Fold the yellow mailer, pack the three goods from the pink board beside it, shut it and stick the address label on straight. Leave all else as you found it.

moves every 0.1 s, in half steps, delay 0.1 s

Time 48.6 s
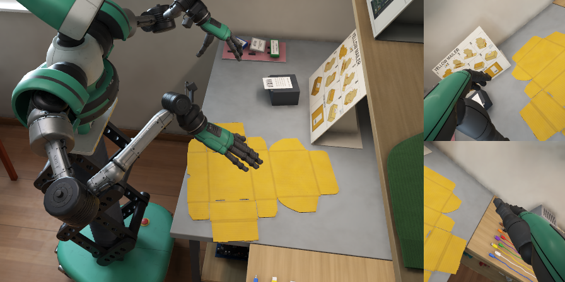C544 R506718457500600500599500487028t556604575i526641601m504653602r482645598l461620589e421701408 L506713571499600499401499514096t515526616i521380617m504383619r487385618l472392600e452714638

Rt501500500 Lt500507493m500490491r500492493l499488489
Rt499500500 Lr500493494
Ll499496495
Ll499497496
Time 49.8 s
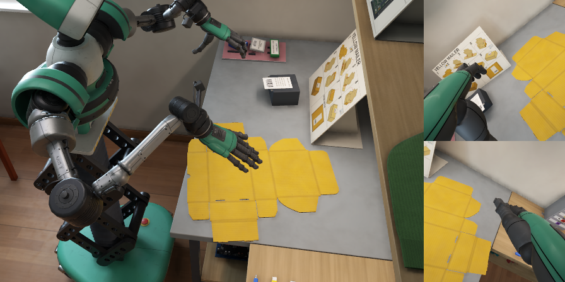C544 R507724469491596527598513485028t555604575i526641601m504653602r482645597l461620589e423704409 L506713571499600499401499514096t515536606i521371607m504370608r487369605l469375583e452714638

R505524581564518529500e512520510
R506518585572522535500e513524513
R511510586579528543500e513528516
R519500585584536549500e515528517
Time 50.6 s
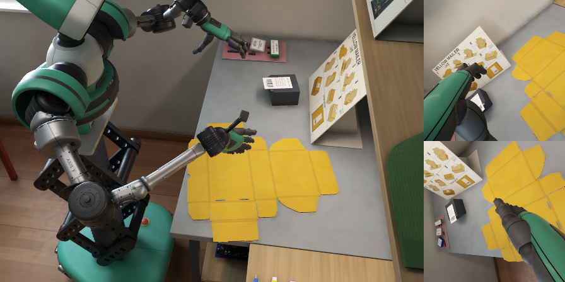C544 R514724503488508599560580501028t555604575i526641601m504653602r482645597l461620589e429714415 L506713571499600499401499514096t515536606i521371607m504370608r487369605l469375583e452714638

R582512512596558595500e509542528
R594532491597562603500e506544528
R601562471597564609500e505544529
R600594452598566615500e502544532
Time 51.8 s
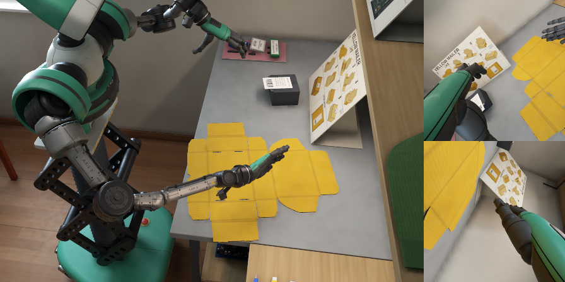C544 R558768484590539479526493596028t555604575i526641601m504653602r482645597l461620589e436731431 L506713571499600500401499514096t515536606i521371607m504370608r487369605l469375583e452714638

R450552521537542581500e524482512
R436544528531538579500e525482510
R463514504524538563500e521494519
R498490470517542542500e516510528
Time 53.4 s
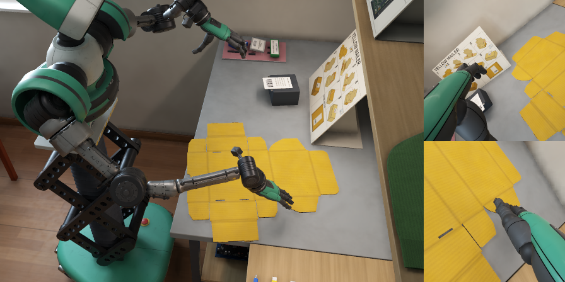C544 R536783469477597496589523539028t555604575i526641601m504653602r482645597l461620589e444735448 L506713571499600500401499514096t515536606i521371607m504370608r487369605l469375583e452714638

R490504500505504507500e499502504
Re500500503
hold
hold
hold
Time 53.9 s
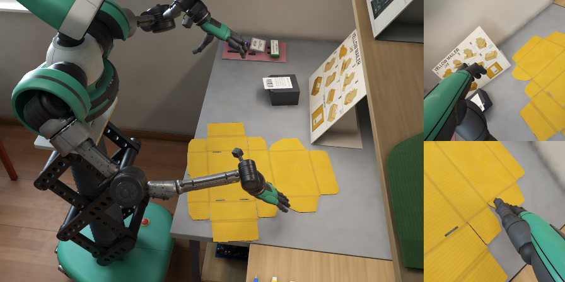C544 R534784469472596500589525538028t555604575i526641601m504653602r482645597l461620589e444736449 L506713571499600499401499514096t515536606i521371607m504370608r487369605l469375583e452714638

R497532500 L532546492502500504500t500499502i500502502m500501502r500502502l501501501e496498505
R494564501499500502500 L562594483503500505500t500493506i500508506m500507506r500508507l502505506e501512496
R493572502499500502500 L578626480505498507500t500488510i500513510m500512510r500513510l502509510e507530482
R499552502 L576628479505498507500t500488508i500512509m500512509r500513510
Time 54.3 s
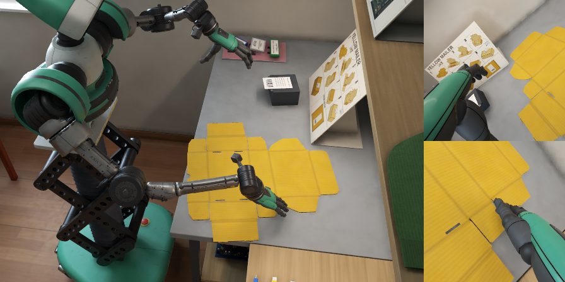C544 R533792469472596500589526538028t555604575i526641601m504653602r482645597l461620589e443737450 L513725569496600501401496514096t515533610i521376612m504374612r487374609l470378587e452714638

R502530501 L573628479503500505500t500492505i500512508m500512508r500513509l501509508
R500520500 L569632481503500505500t500495503i500512508m500512508r500513507l501510508e508554455
Rm500499500 L572640481503500505500t500497502i500512506m500512506r500514505l500510508
Rm500499501 L573650479503498505500t500497502i500512504m500512503r500513502l500510507
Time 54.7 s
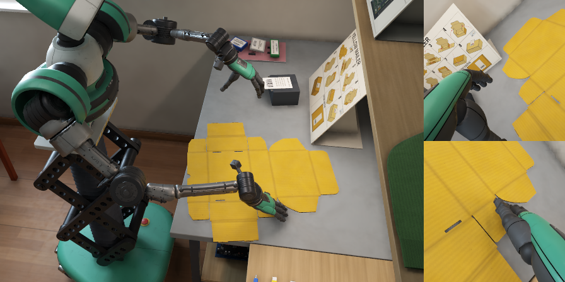C544 R533797470474596500589524538029t555604575i526641601m505655600r482645597l461620589e443739451 L527751565491600504401491513096t515521618i521391622m504390624r487391620l472390598e454723631

Rm500497503 L572654481503498505500t500495503i500510502m500513501r500511501l500509506
Rm500498503 L565650483505500504500t500492504i500508501m500505500r500505500l501509505
Rm499497503 L547626486t500491504i500505500m500505500r500504500l500503501
Rm499497504 L528600491503500500500t500488503m500503500l500502501
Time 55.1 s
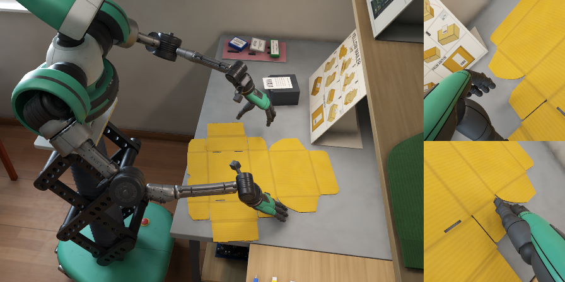C544 R534798470475597500589524538029t555604575i526641600m505655599r482645597l461620588e442739451 L541780561487599507402486513096t515515622i521404625m504402625r488403622l472402606e458732618

L514576496t500489502l500502501
L506560499m500502500
Rm499496505 L502544501498500499500t500499500i500501500m500501500
Rm498495506 L500530500t500495501i500503501m500502500
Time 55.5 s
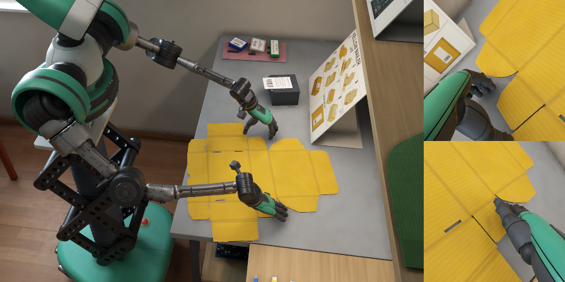C544 R534797470475597500589523538029t555604575i526641600m505655600r482645597l461620588e442739451 L543795561487599507402486512082t515503625i521406625m504405625r488405622l472404607e458736612

L497522500t500498500i501499500m499500500
Li501497500m500499500
Lm500499500
Rm500494506 Li502497500
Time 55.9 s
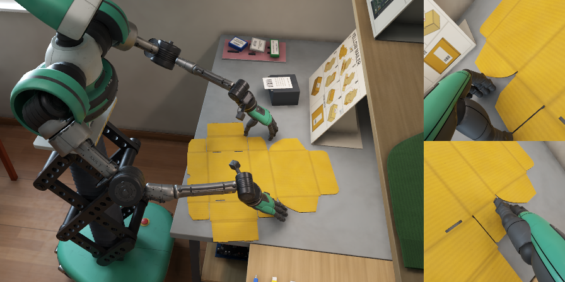C544 R533797470475597500589523538029t555604575i526641600m504655600r482645597l461620588e442739451 L544795560490599506401489512078t515500625i520408625m504406625r488405622l472404607e457737612

Li502496500
Rm500494507 B496500500
Li502495500 B484500500
Rm500493508 Li503495500 B469500499
Li503497500 B461500499
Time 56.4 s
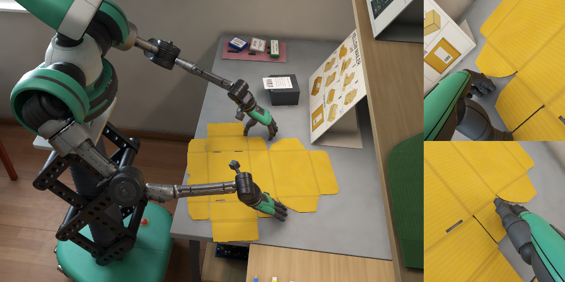C544 R532798470475597500589523538030t555604575i526641600m503656598r482645597l461621588e440739452 L543795560490599506401490512080t515501625i520405625m504405625r488405622l472404607e455737613

Ri501502497m502491510 Li502504501 B465500499
Rm502490511 Li501506501m501508502 B479500500
Rm502492508 Li500507501
Li499506501m501506501
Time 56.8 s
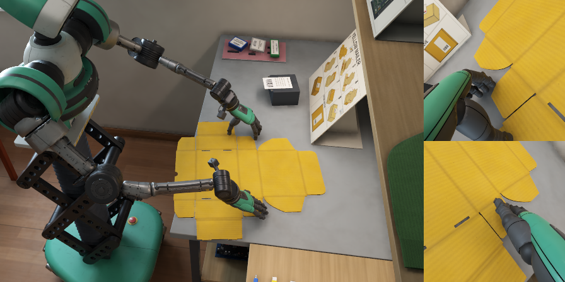C544 R516797472475597500590523538028t555604575i527641600m504652604r482645597l461621588e427739453 L527795562490599506401490513084t515501625i523401625m504403625r488405622l472404607e442738614

Rm501496504 Li499505501
Rm498497504 Li499499500
Rm497497503 Li500495500m500499500
Rm496499502 Li499495500m499497500
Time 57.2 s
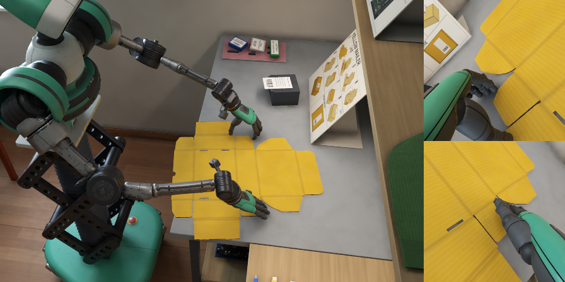C544 R518797471476597501590522538026t555604575i527641600m508650606r482645597l460621588e427739453 L529795562490599506401489513076t515501625i522411626m505409626r488405622l472404607e442737614

Rm496498502 L500520503i499496500
Rm496498502 Li499495499m499497499
Rm495500500 Li500494499
Rm495499501
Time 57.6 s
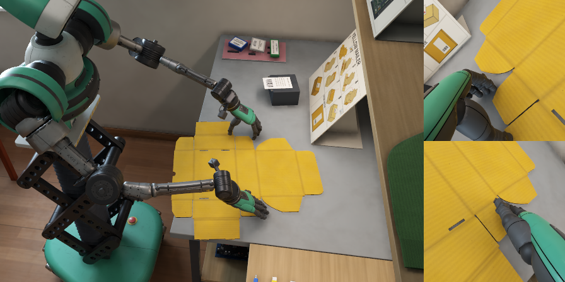C544 R518797472476597501590522538027t555604575i527641600m507651605r482645597l460621588e427739453 L529795562490599505401489513078t515501625i521409626m504406626r488405622l472404607e442737614

R505504504499500502500m495499501 L507504495502500501500i500493499
R503504512500502503500m495499501 L508506483500500503500i500492499m500501500
R499504517499502507500 L511506470501500506500
R494504521498502509500m498500500 L505506465504500508500
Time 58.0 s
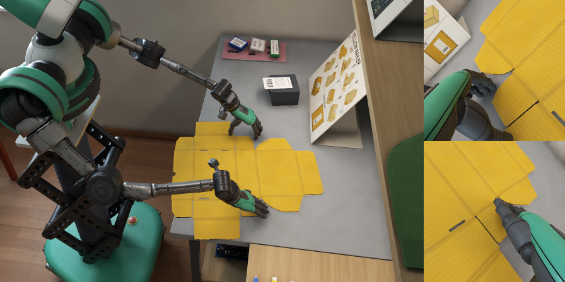C544 R518797473476597501590521538028t555604575i527641600m503652604r482645597l460621588e426740453 L529795560491599505401490513081t515501625i520404625m504405625r488405622l472404607e442738613

R487506520498502509500l500502497 L499508466504502508500i501499500
R472506513m501499501 L489508476i502501501m501500501
R458506505499502504500m502498502 L480508484502504504500i502503501
R448504497499502504500m502497503 L473510489i503505501
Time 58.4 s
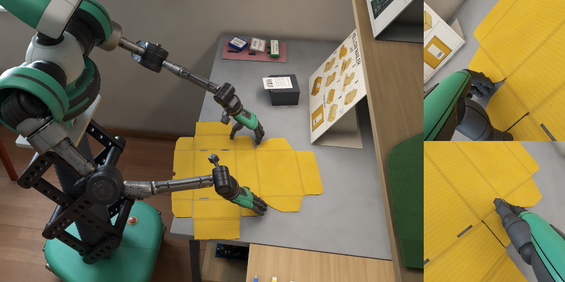C544 R516797476474597501590524536029t555604575i527641600m499655599r482645597l461621588e425741453 L530795555488599507402487513083t515501625i519400624m503406625r488405622l472404607e445738608

R448504494499504504500m503495505 L472510490499504504500i502506501
R449504493m504495505 L471510492499506504500i501506501
R451504494499504504500m504496505 L471510492501506506500
R450504496m504494507 L472510490i500506501
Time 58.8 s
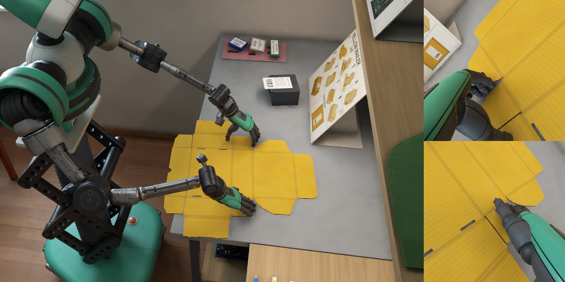C544 R506797475474597501591524534029t555604575i527641600m502655599r482645597l461621588e415746449 L525795553489599507402488516082t515500625i522403625m504404625r488405622l472404607e443739610

R450504496499504504500m503493508 L472510490501504506500m501502501
R450504496m502495506 L471510492501506506500m501503501
R457504496501502506500m501495506 L472510493i501506500m501503500
R473504496m500495506
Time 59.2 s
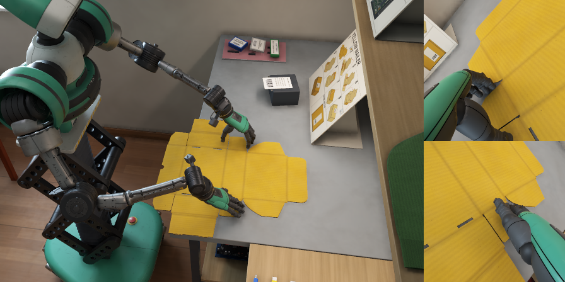C544 R497797475474597502592524532029t555604575i527641600m506654600r482645597l461621588e406749445 L521795551489599507402488519081t515500625i521405625m504404626r488405622l472404607e441740612

R488504498
R496504499499500504500m499494507
Rm499493508
L494508501t500499500i500507501m500503501r500501500l500501501
R497484497503498505500m499493508 L495488506t500494500i500508501m499508500r500507500l500506502
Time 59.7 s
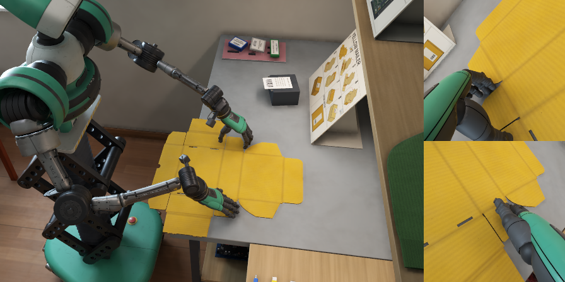C544 R494797475474596503592524531029t555604575i527641600m506655600r482645597l461621588e403750444 L519795550489599507403488519079t515500625i521407625m505406625r488405622l472404607e440740613

R494462495508492509500 L497460516t500489500m499512500r500512500l500510502
R469456503508484506500m499494506 L508438525493490505500t500489500i500499500m500506500r500511500l500509502
R435466517504476498500m500502498 L520436529484478507500t500497500m500505500r500505500
R402482532500468490500m500505495 L531440532469462513500t500497500r500502500l500502500
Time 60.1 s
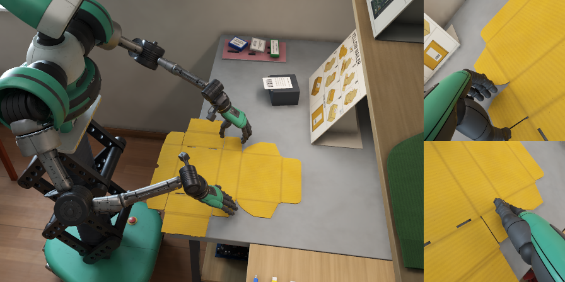C544 R492791474471596505589525537026t555604575i527641600m504648608r482645597l461621588e404749442 L519789553487599506403486518061t515491625i521413626m504416625r488416622l472414609e440738615

R385492538500464487500m500505494 L540442537456446516500t500497500i500503500m500501500e505488509
R379502542499462489500 L547450538447432519500t500501500i500501500m500501500e503494505
R384508543500464490500 L552458537441422519500t500499500i500504500e500500497
R387514542500466490500 L551468533438418520500i500504500
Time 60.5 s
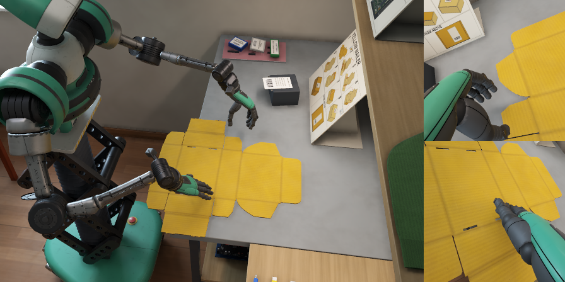C544 R471789481479598499580518557028t555604575i527641600m504653603r482645597l461621588e386749435 L527777559480594473404476489058t515488625i521412626m504418625r488418622l472416609e442736617

R382520541500466490500 L549474529441418516500i500504500
R389526539499468492500 L544486522447422514500i500505500
R403528538498474493500 L542496515456426511500t500491499m500503499
R431526529498486496500 L541506510458422507500t499500500i500501500m500500499
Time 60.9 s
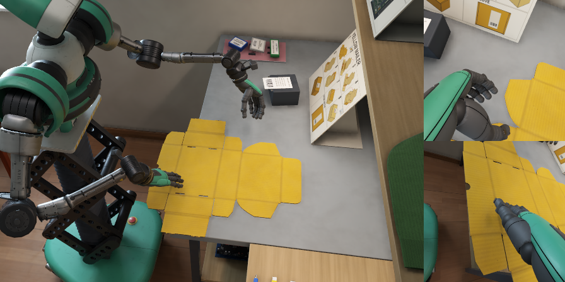C544 R448793489487599494566513574028t555604575i527641600m504653602r482645597l461621588e368744430 L537771563497572430426452454055t515488625i521417626m504419625r488418622l472416609e440739614

R458526520496496499500 L542514505457416506500i500501500m500499500
R477526515496502502500 L540520504457416506500t500504500
R486530512496504502500 L536526500457424506500
R488534508494504501500 L524544496455448508500
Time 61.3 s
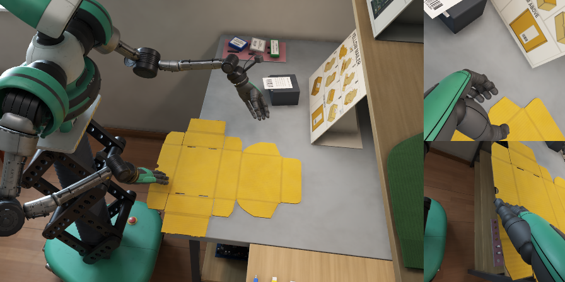C544 R438798494489599491562514577028t555604575i527641600m504653602r482645597l461621588e362743430 L547772564536549421460431439054t515487625i521419626m504419625r488418622l472416609e437744607

R489538507493504502500m501499502 L513558490454476509500
R495528506 L505550494468494508500
R499514502
Rm500499501 L500502500497500500500
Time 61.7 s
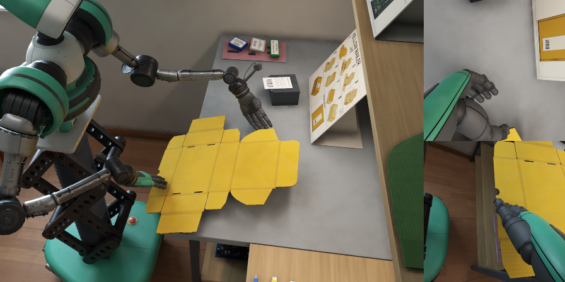C544 R436805496488599488564517575029t555604575i527641600m505654602r483645597l461621588e360745433 L552781562552530420479414454054t515488624i521419626m504418625r488418622l472416609e436748600

hold
hold
hold
L492486468499512504500t500498500i500502500m500502500r500502500l500502500e509494502
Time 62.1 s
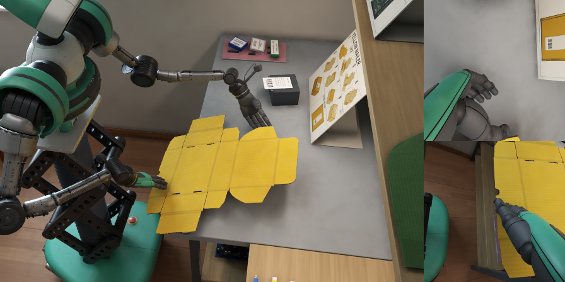C544 R436805496488599488564517575028t555604575i527641600m505653602r483645597l461621588e360745433 L552781562552528419479413456054t515488624i521419626m504418625r488418622l472416609e436748600

Rm499500500 L484476433497522507500t500495500i500505500m500505500r500505500l500505500
L483478412492524507500t500495500r500505500l500505500
Rr499499500 L485492413489520507500t500495500i500505500m500505500r500505500l500505500
L491500444493512505500t500496500i500505500m500505500r500505500l500505500
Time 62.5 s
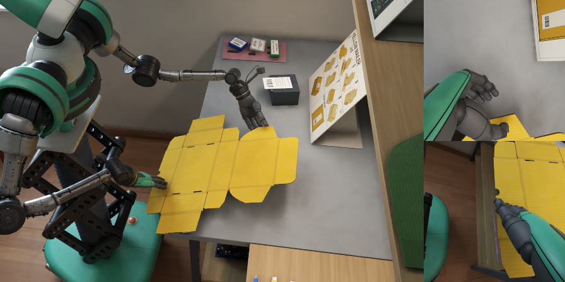C544 R436805496488599488564517575028t555604575i527641600m504654602r483645597l461621588e360745433 L549778552542528414477411460046t515484624i521423626m504422625r488422622l472420609e438747598

R502496501r499499501 L498500478t500496500i500506500m500505500r500505500l500505500
R496476505501502498500m499499501r499500501 Lt500496500i500506500m500505500r500505500l500505500
R492454507503504497500e486494499 Lt500496500i500506500m500505500r500505500l500505500
R490452510501506496500e484496500 Lt500496500i500506500m500505500r500505500l500505500
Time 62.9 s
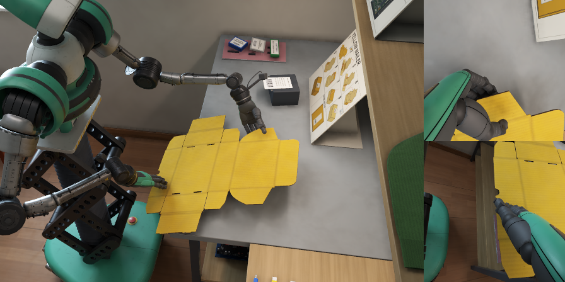C544 R436803496489599488564516575028t555604575i527641600m504653602r482645597l461621588e360745432 L547778544536526411477410464035t515479624i521430626m504428625r488428622l472427609e440746595

R498462512501510498500e492506509 Lt500496500i500500499m500505500r500505500l500505500
R529476518500520500500m501501499r501500500 Lt500496500i500498500m500505500r500505500l500505500
R568486524499534502500 L500498500t500496500m500505500r500505500l500505500
R609492531497550503500 Lt499495500i500499500m500505500r500505500l500505500
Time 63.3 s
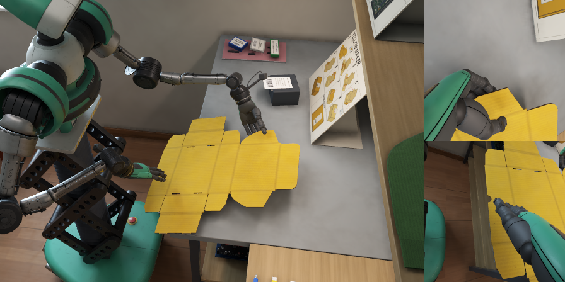C544 R437795498490599490570514570028t555604575i527641600m504653602r482645598l461621588e359746435 L547778544536526411477410464026t516475624i521432625m504435625r488434622l472433609e440746595

R632492534497558503500 Lt499495500m500505500r500505500l500505500
R621492531499550502500 Lt500495500m500505500r500505500l500505500
R592496523497536500500 Lt500495500m500505500r500506500l501505500
R550506512498520499500 L496502499501502496500t500495500m500505500r500506500
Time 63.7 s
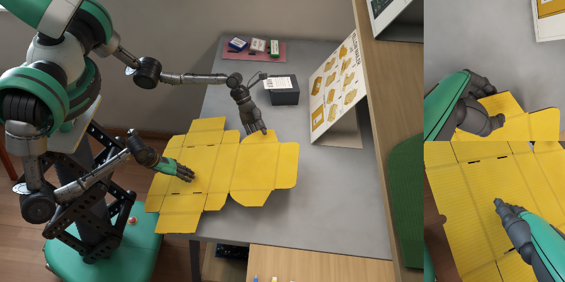C544 R460794504484598494590517541029t555604575i527641600m505654602r483645598l461621587e376759453 L547778544536526411477410464018t515469624i521431625m504441625r488441622l472439609e440746595

R517520504m498500500 L488504498503504490500t500495500m500505500r500506500l501500500
R501540498500502500500 L488506498503504487500t500495500m500505500r500501499
R500548497m497500500 L488500498504508485500t500495500m500504500r500500499
R500540497m497499501 L486482502511528480500t500498499i500501500m500501499r500500499l499502499
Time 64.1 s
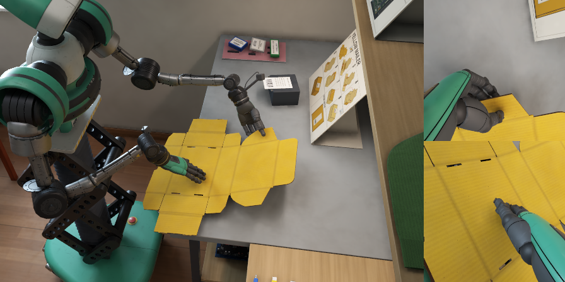C544 R466796506485599495593516533029t555604575i527641600m506654601r483645598l461621587e380760458 L546778544536526410471412463010t515464625i521431625m504446626r487445623l473439610e437748596

Rm497498503 L483460505518552474500t501494498i500503500m500502498r500502499l500503499
Ri500502497 L477452507521564471500m500503498
Rm497496505 L468452508521562468500t500494498i500503499m500504498r501504498
Ri500502497m497494507 L457454509520556462500m500505498
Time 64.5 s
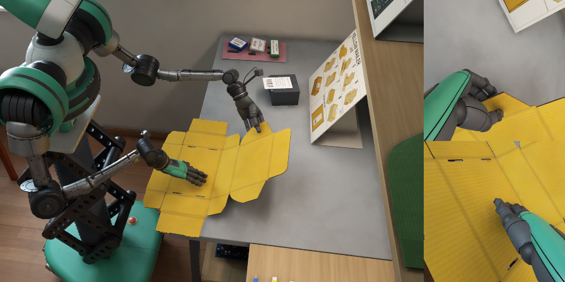C544 R467800506488599496594513533031t555604575i527642598m505657597r483645597l461621587e378760458 L541773545514530406446422467007t515461624i521433625m504445626r487442623l472439609e437747602

Rr499500500 L446456510518550458500l501501500
Ri500502496m496494507 L432458512520542449500m501506497
R497514495i501502496m496493508r500499500 L418460513522536441500t499497499r500503499
R497516488498492506500i501502496m496492509 L406464514526528436500
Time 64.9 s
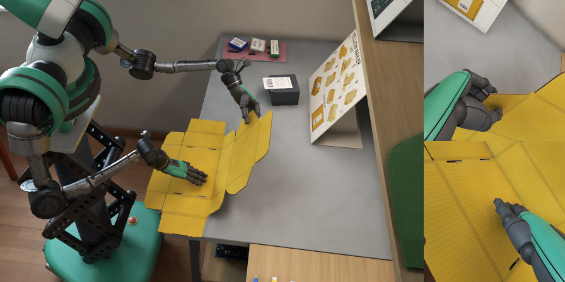C544 R467800506488599496594513533031t555604575i526643598m505657597r482646597l461622587e378760457 L530764547493542410417447482004t516459623i521435624m504445626r488443622l473440609e432747611

R499520482500486503500i501502495 L401472515529524436500
R500522477503482500500m496491510 L400486512538518440500
R502522476503482500500i501501496r500501500 L403498509545514447500
R502522476503480497500i500500501m496490511 L404514508556510453500
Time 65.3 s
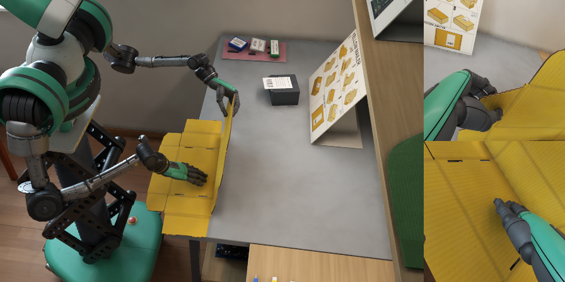C544 R467801505492600497591508541031t555604575i527644595m505657598r482645597l461622587e377759454 L511759551502561421401492491004t515459623i521435624m504445626r488444622l473440609e412749624

R502522476503480497500i500500502r500500501 L406526509561508456500
R503522477503482497500i500499503m496489512l500500499 L407538510553504460500
R505520478503484497500m497488513r500499501l499501498 L412548511538504462500
R501518483500490500500 L418564513526506464500
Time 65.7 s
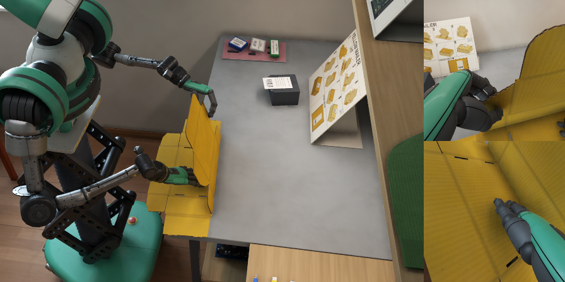C544 R469803501500600500584500554032t555604575i527645596m504657598r482646597l461621587e375756447 L492763554522582448403526501004t516460623i521435624m504445626r488445621l473440609e392748630

Rm497487514 L425574514519506469500
Rm497486514 L453556511512504482500
Rm497485515 L488524506504500495500
L536476500493496515500
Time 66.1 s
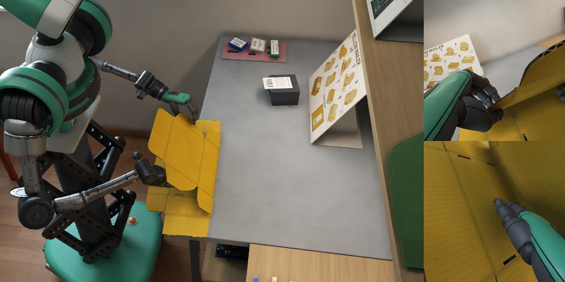C544 R470804500503600501581497558031t555604575i527644596m504656599r483645597l460620588e375755445 L478774556539582458412546509005t516460624i521435624m505444626r488446621l473440609e369745627

Rm497485515 L572444496485492532500t499498499l499500500e617514533
Rm497484515 L599436492480490541500m500508497e656516526
L607446488478490544500e658516501
Rm497484516 L612458485476490545500t500495499m500505498l500501500
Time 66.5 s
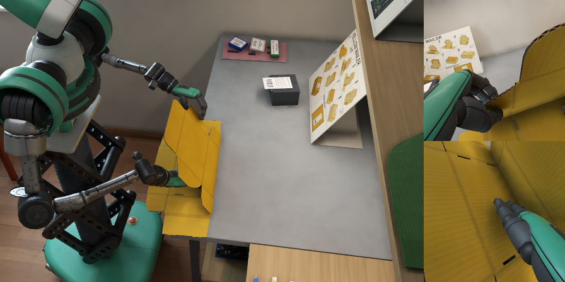C544 R470804500503600501581496558031t555604575i527644596m504655600r482645597l460621588e375755445 L489766555527584453405532502005t515461624i521435624m504447625r488446621l473440609e387747631

L617468481476490545500
Rm497484515 L620480481478490546500
L620494481480488548500
Rm499484514l500502497 L619516483483484550500t503495499l500501500
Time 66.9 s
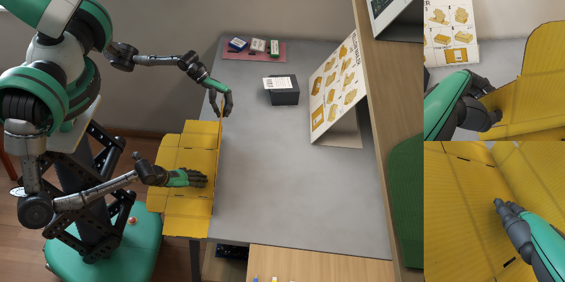C544 R470804500504600502582496558030t555604575i527644596m503654602r482645597l460621588e375755444 L511760551503581441400499494005t513461624i521435624m504447625r488446621l473441609e417748623

Rm500485514 L609528482487482548500
Rm501485514 L570522487492488532500
Rm502485514 L529506493
hold
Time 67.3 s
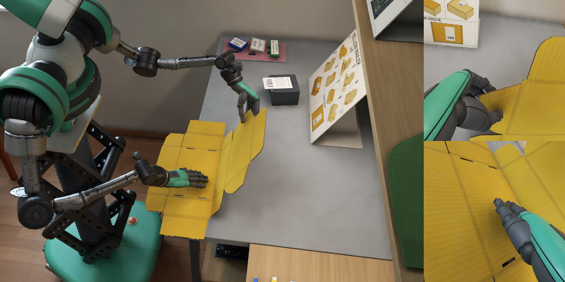C544 R470804499504600502582495557030t555604575i527644596m500653602r482645597l461620588e375755445 L530764547483573434407467487006t514462624i521435624m504447625r488446621l473442609e439743609

Rm503485514 L500498503
Rm504485514
hold
Rm505484515 L506502499502498501500t501497499m500502499
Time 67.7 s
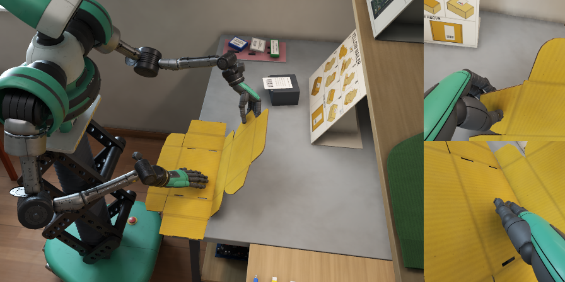C544 R470804499504600502582496557030t555604575i527644596m500654601r482645597l461620588e375755445 L531764547484573434407467487006t515462624i521435624m504447625r488445621l473442609e439743608

R491514498m506484515 L508506499499494504500t499500500m500500501
L512508497498490506500t500501500i500499500m500499500r500499500l500499500
Rm506484515 L515508497496490505500t500502500i500498500m500498499r500498500l500498500
Rm506484515 L513496513506500492500t500502500i500497500m500498499r500497500l500497500
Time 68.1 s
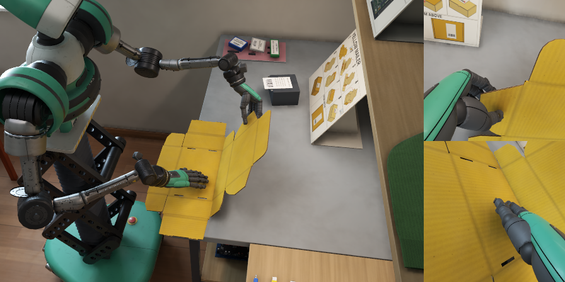C544 R470804499504600502582496556030t555604575i527644596m502653602r482645597l461620588e375755445 L532765547484572433408465484008t514463625i521435624m504446626r488445621l473442609e440743607

Rm506484514 L511474544525520466500t500503500i500496500m500497500r500497500l500496500
Rm506484514 L505460563537538450500t501510500i500490501m500488500r500492500l500489500
Rm506484514 L499464558540548450500t501515500i500485501m500487500r500486500l500489500
R490510500 L487480536537554460500t501518500i500482501m500484500r500482500l499483500
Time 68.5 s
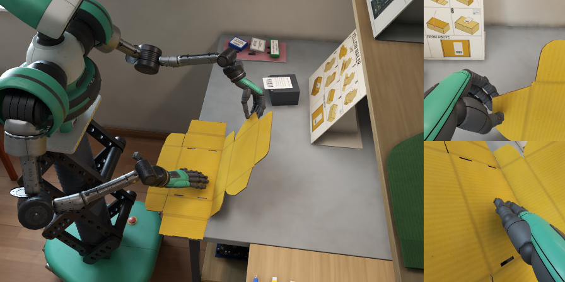C544 R471804499504600502583495556030t555604575i527644596m503653602r482645597l461620588e375755445 L535761554492582444402484491017t514467625i521429625m504441626r488440621l473436609e439741613

R490502500 L469494513534560471500t500518499i500481500m500484500r500480500l500482500
R490492500m506485514 L438506497532566482500t500518500i500483500m500481500r500485501l500482499
R491484498m504485513 L400518487533570488500t500514500i500487500m500484500r500485500l500488498
R493478499497496507500m503488510 L381526482532574492500i500495500m500489500
